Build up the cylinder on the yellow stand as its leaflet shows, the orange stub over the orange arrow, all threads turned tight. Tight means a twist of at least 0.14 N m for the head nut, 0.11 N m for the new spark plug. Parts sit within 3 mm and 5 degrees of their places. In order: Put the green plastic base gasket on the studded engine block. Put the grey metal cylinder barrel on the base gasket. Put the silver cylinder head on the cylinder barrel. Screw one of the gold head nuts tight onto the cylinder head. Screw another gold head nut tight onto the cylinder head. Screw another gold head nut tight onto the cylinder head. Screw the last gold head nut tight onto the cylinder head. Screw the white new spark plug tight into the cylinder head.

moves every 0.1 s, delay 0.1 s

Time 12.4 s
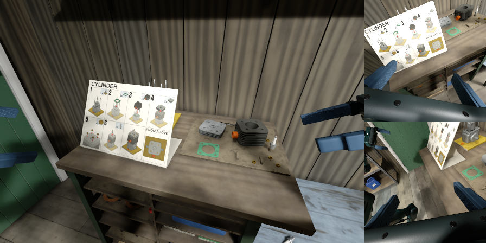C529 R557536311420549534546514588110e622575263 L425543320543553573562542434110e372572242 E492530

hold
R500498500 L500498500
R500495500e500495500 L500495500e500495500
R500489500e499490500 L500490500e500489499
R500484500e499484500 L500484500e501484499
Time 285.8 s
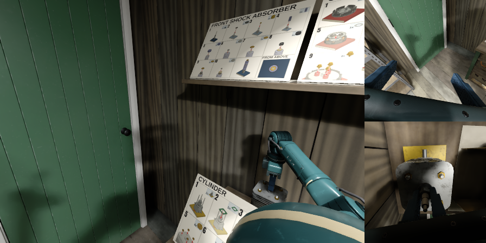C516 R596613391500600500437500422020e591575318 L383548245483553583591542492110e396576151 E450517

R500500500500521500500
hold
hold
R500500501500502500508
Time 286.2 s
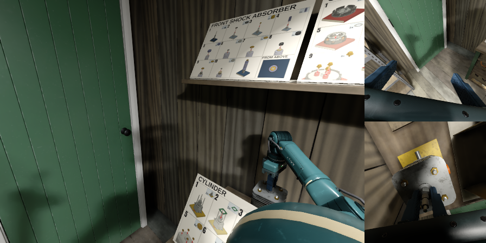C516 R596613391500600500419500442021e591575318 L383548245483553583591542492110e396576151 E450517

hold
hold
hold
R500498499
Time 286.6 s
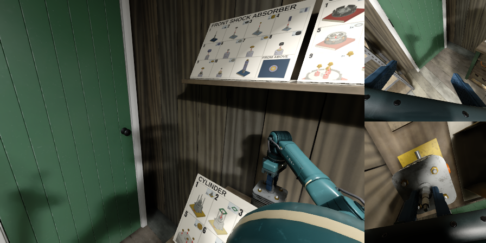C516 R596613391500600500418500443029e591575318 L383548245483553583591542492110e396576151 E450517

R500489499
R500477500
R500465500
R502460497501500498531e506482502
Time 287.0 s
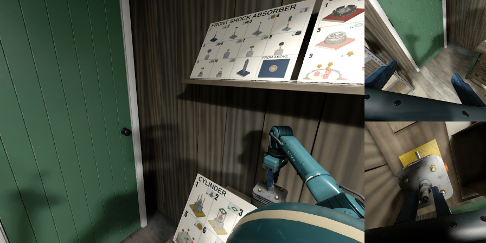C516 R596606391500600500418500443029e591574319 L383548245483553583591542492110e396576151 E450517

R508466487506500494500e516491484
R514476475511500490500e520508467
R518485469512500488500e516519462
R518490470512500487500
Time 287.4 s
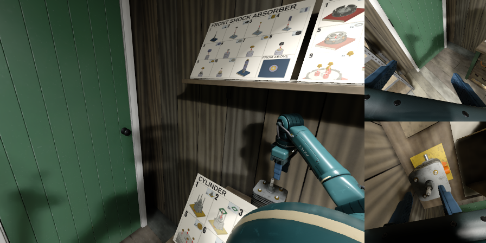C516 R599593385509599509418513444052e596571312 L383548245483553583591542492110e396576151 E450517

R518495471513500487500
R517497471513500488500
R517500470512500488500
R517502470512500488500
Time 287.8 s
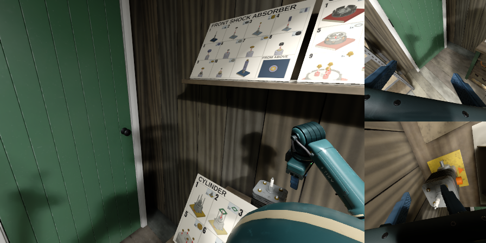C516 R607590372528592528424539449060e600581294 L383548245483553583591542492110e396576151 E450517

R516505472511500489500
R514508475509500490500
R511509480506500493500e491517467
R507509486504500496500
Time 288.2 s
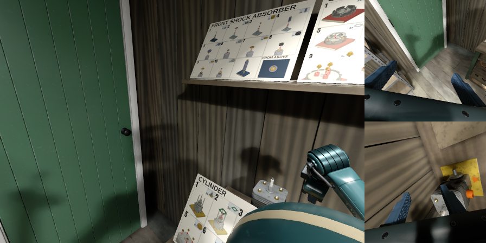C516 R614592358544578543433561458060e599589274 L383548245483553583591542492110e396576151 E450517

R503505493
hold
hold
hold
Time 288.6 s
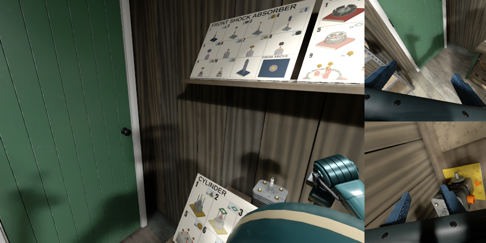C516 R615593355546576545435564459060e596592268 L383547245483553583591542492110e396576151 E450517

hold
hold
hold
hold
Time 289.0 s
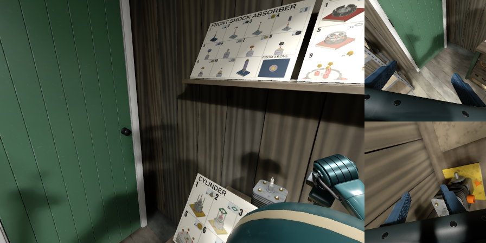C516 R615593355546576545435564459060e596592268 L383547245483553583591542492110e396576151 E450517

hold
hold
hold
hold
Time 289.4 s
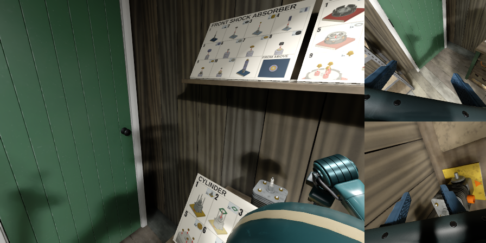C516 R615593355546576545435564459060e596592268 L383547245483553583591542492110e396576151 E450517

done
